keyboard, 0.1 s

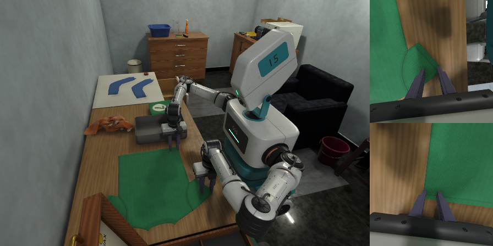R -44 797 870, 0 100 0, -97 0 -24, 30. L 117 790 585, 0 100 0, 97 0 25, 36. Base. Camera 1592, 1 58 81, 100 -2 0

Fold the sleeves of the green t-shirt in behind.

R> f1 L> f3
